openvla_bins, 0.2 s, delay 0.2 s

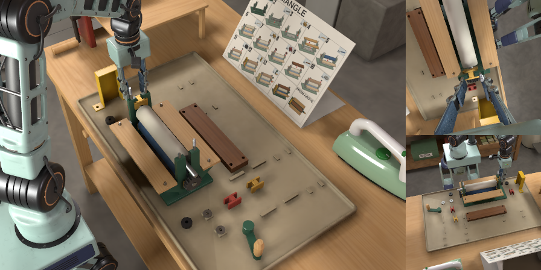R -191 -125 1357, -1 66 75, -83 42 -37, 39. Base. Camera 1112, 0 -66 -75

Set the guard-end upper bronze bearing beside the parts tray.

128 127 126 128 128 128 0 128 128 128
